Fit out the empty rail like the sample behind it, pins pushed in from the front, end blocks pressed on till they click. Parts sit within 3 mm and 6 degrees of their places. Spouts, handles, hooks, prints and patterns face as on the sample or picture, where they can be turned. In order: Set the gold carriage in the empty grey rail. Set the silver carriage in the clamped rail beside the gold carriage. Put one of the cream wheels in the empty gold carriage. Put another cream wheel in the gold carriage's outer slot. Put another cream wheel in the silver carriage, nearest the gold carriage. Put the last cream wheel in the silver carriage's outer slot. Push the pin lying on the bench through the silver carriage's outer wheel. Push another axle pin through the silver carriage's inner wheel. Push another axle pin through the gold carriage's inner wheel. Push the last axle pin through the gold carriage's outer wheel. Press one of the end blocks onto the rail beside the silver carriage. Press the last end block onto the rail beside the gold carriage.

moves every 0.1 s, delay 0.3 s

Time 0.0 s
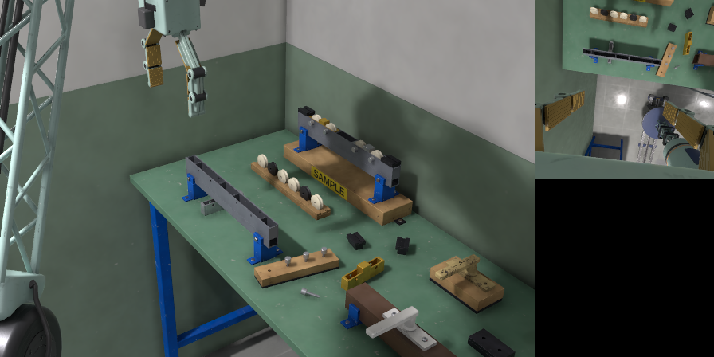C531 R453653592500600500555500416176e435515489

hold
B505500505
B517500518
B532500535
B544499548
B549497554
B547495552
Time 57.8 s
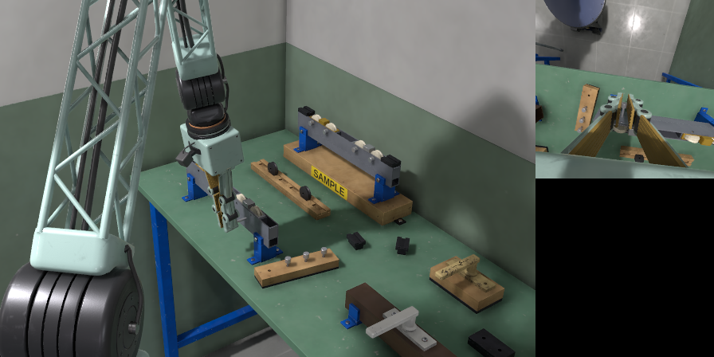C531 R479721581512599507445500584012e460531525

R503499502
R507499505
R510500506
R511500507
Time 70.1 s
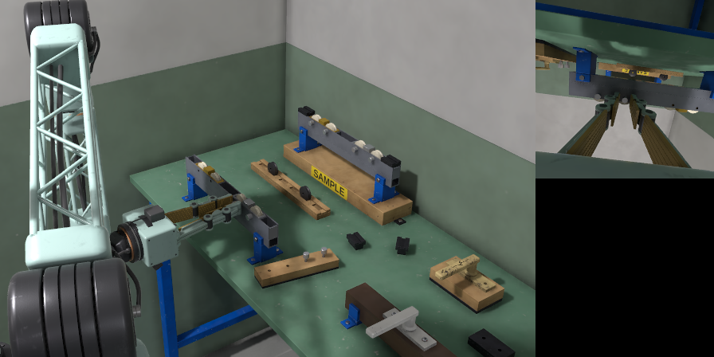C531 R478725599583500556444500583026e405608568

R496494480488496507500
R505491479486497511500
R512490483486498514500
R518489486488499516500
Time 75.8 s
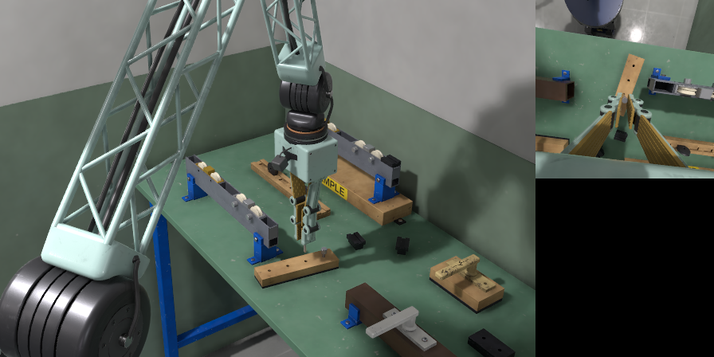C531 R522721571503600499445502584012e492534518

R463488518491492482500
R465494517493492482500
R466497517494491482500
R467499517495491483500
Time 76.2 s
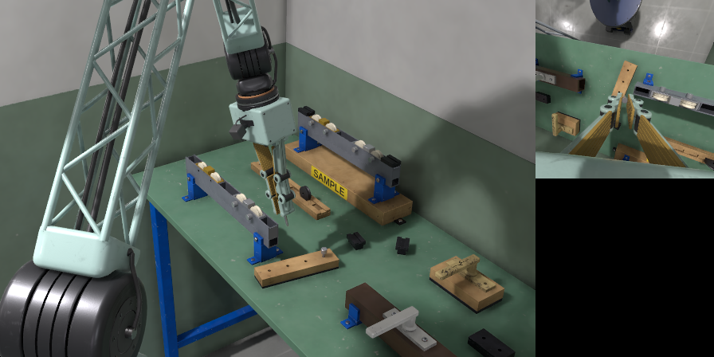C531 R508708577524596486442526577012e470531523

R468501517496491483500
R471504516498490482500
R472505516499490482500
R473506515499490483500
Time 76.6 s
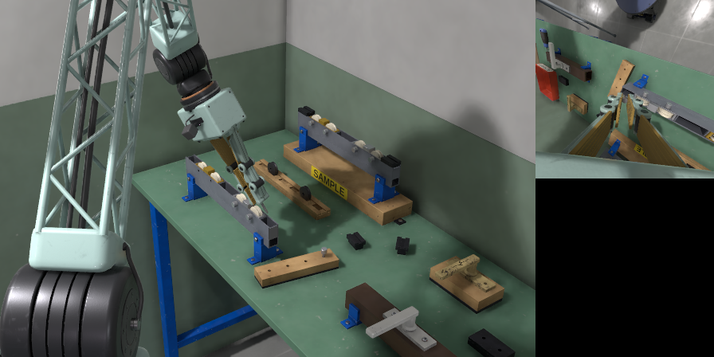C531 R494705584549585483442547567012e448536532

R475508516499490483500
R477510516500489483500
R478511516501488483500
R480511515501488483500
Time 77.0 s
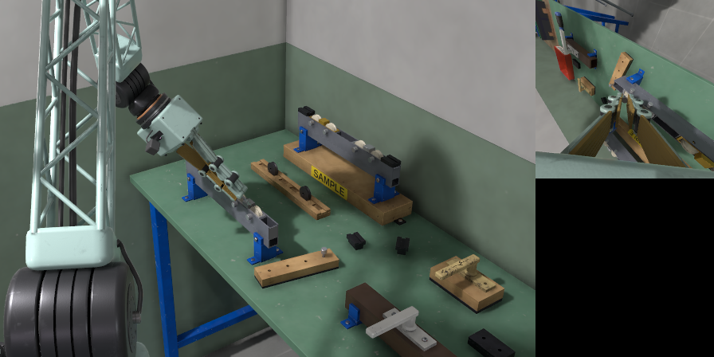C531 R481707591571570489447563557012e428547540

R481513516502488484500
R482514516502487484500
R483513515502486485500
R483513515502486485500
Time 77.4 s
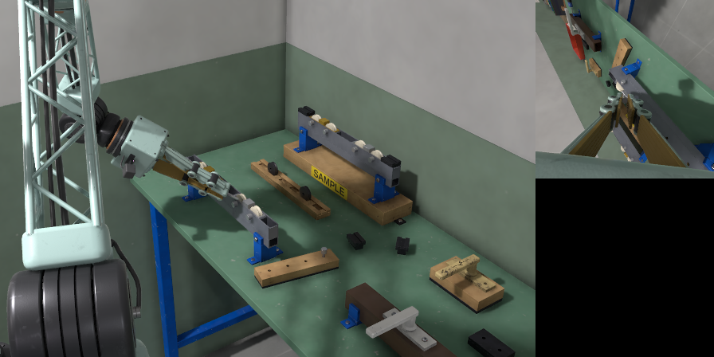C531 R472711598586551501455574550012e411561548

R484513514503486486500
R484513515503485486500
R484513515503485487500
R484512516503484487500
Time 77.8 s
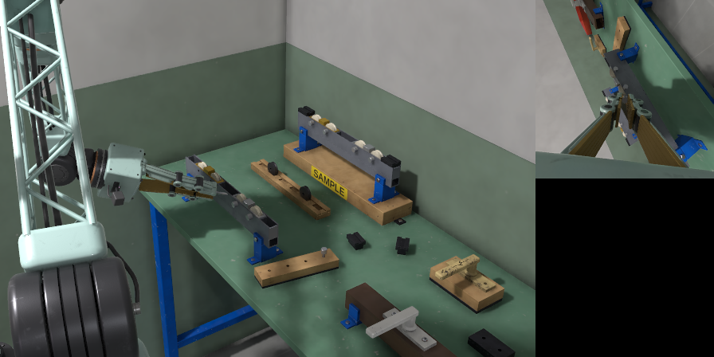C531 R464717605593531519464582545012e397578554

R485511516504484488500
R485509517504486491500
R486508518504489493500
R494504515503493496500
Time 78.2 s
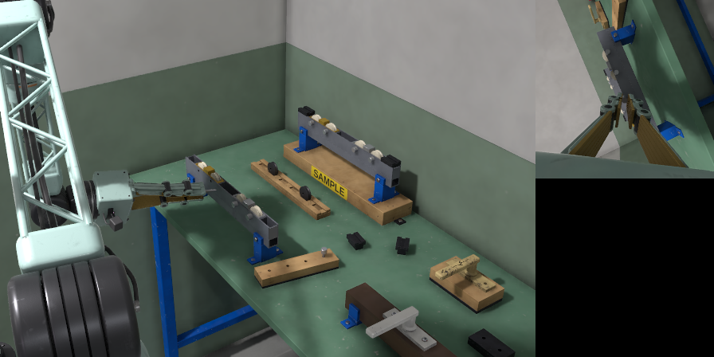C531 R457722612591512540471586541012e388596558

R502502509
R506500504
R505500503
hold
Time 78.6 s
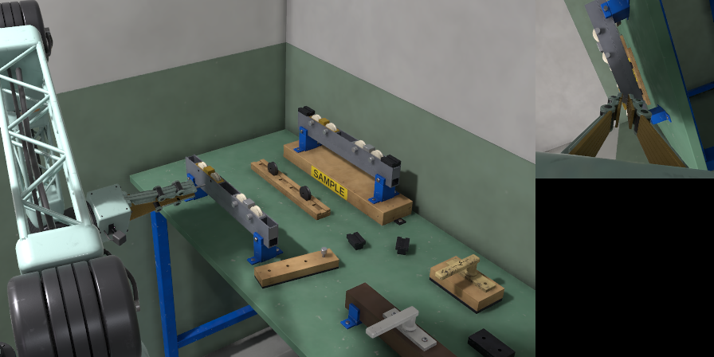C531 R451725619584500554473587542012e385608561

hold
hold
R504499502
R507498504500500501500
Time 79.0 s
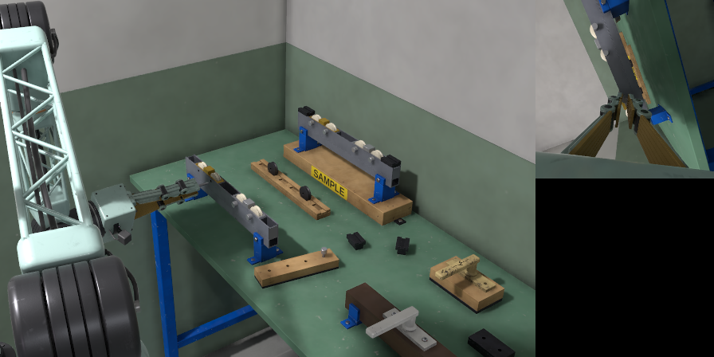C531 R453725620584500555473587542012e387608562

R510498506
R511499507499499501500
R512500507
R512500507
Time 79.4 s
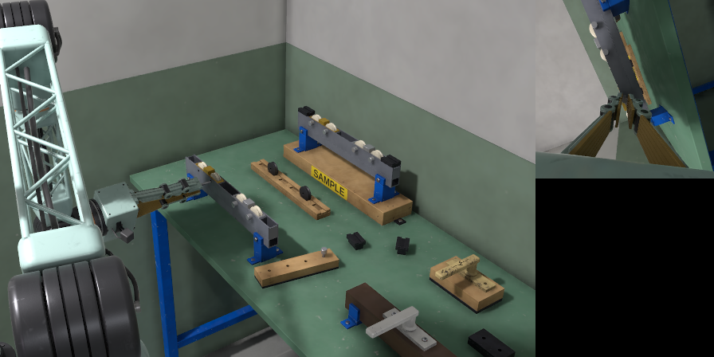C531 R455725621584500555472586542012e388607562

R514500509
R515500510
R514500509
R513500508
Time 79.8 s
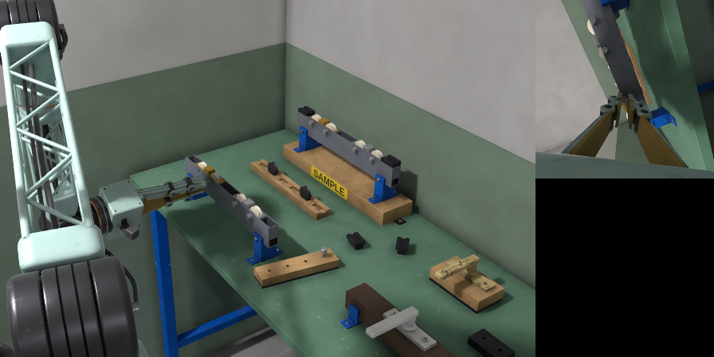C531 R458724623583502555471587541012e391606563

hold
hold
hold
R510500506
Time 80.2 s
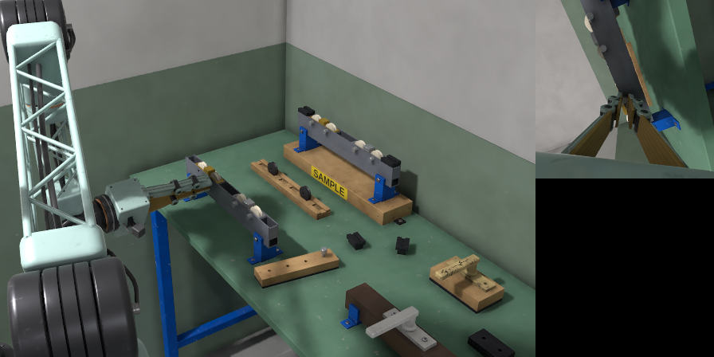C531 R461724625583502555471587541012e395606564

R512500507
R513500508
R513500508
R513500508
hold
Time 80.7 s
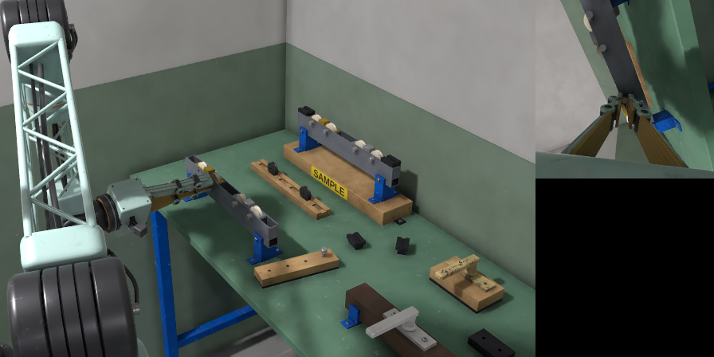C531 R461724626583502555471587541012e396606565

hold
R506500504
R501500500500500500514
R500500500
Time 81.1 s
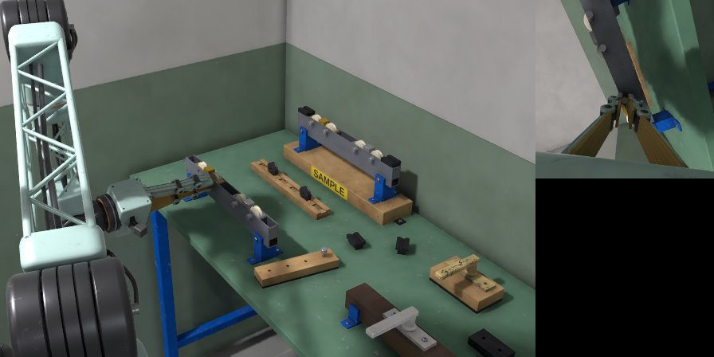C531 R461724626583501555472587541012e396606565

R502500500
hold
hold
hold
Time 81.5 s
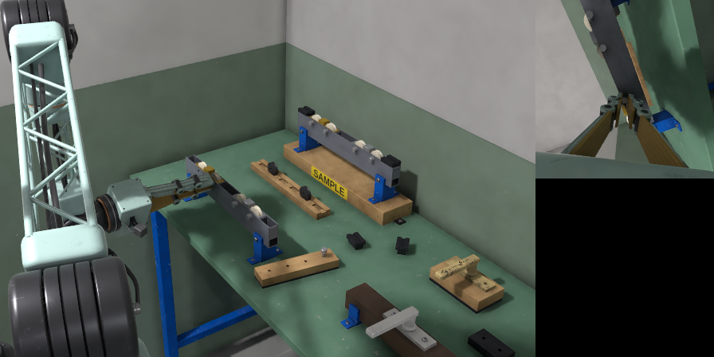C531 R462724626583501555472587541016e396606565

R493500495
R486500489499500501500
R487497481497504503503
R496495475495509505500
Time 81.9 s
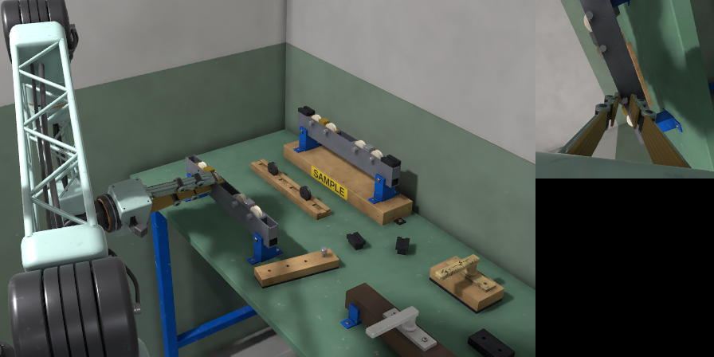C531 R462724626583501555472587541026e396606565

R505492477494513508500
R512491481494516511500
R518489485496517513500
R519488487497517514500
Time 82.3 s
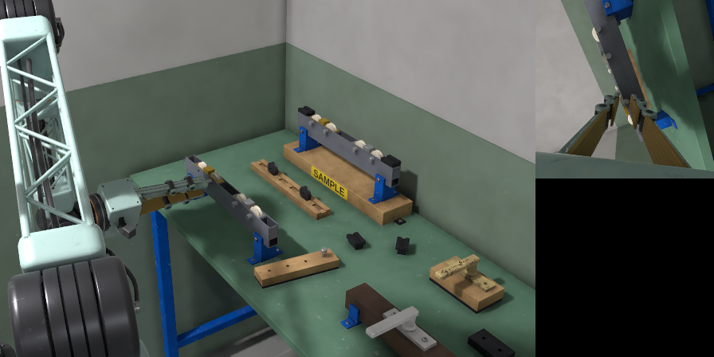C531 R458723618586506551470587539029e390601561

R519488488497516514500
R519487488497516515500
R521487489497515515500
R522487489497514516500
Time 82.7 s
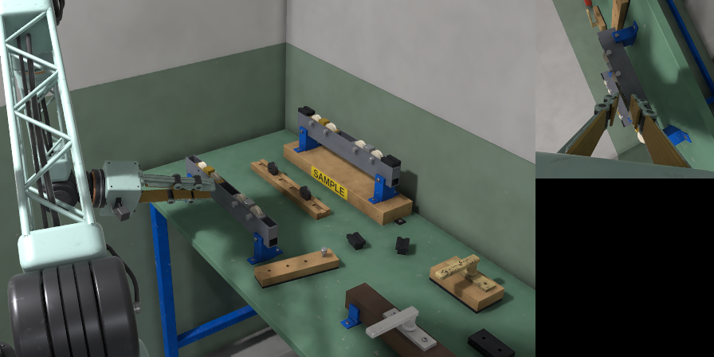C531 R464719611592524531465584541029e395585557

R522487488498513516500
R522487488499513516500
R524488488499512517500
R525490487499511518500
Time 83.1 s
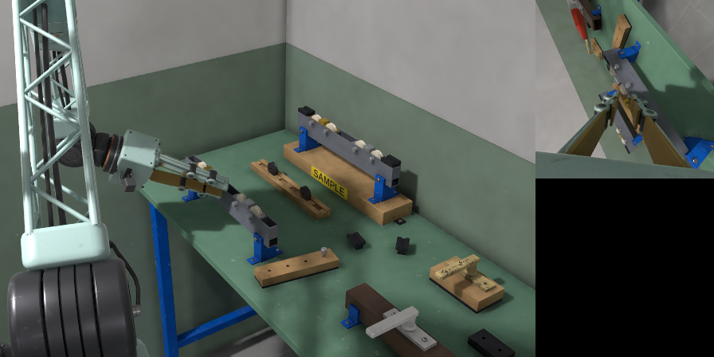C531 R472714606589544510457578546029e408569552

R527491486500511518500
R528493486500511518500
R529496485501510518500
R530498484501510518500
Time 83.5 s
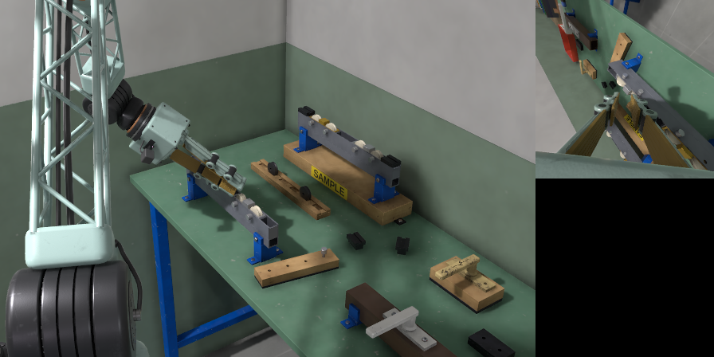C531 R482709601577564495448567553029e425554545

R532501484502509518500
R533505484503509518500
R535507482504509518500
R536510482505508518500
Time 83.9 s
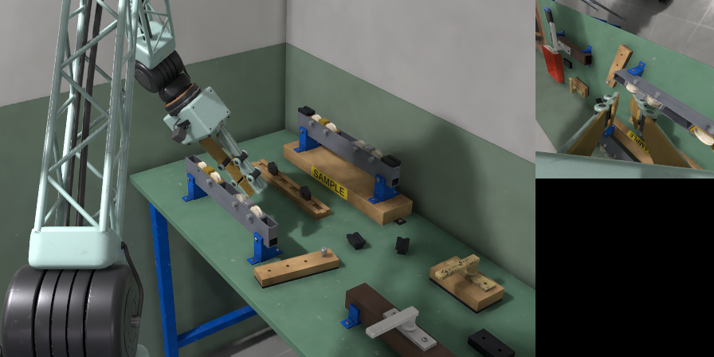C531 R494707594557581486441552562029e445543538

R538513481507508518500
R539514480508508517500
R540516479509507516500
R539519479510507515500
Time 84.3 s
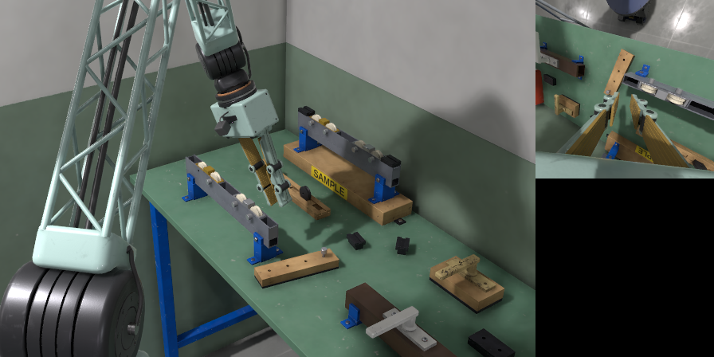C531 R509710587532594485439533572029e467537530

R535522480508506511500
R529524484506505508500
R516520490
R506514495501501501500
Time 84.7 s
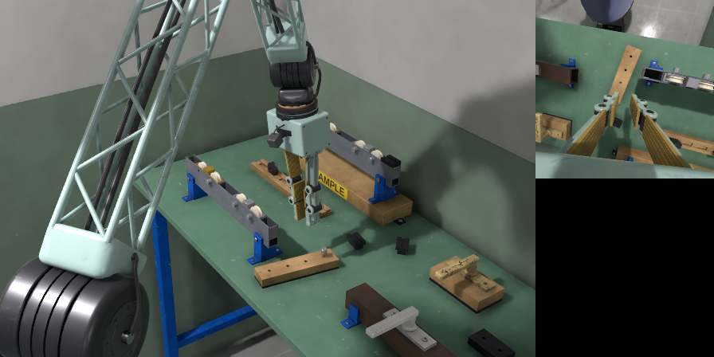C531 R526717579508600494442509581029e491537522

R499508500
R499506500
hold
R499501500
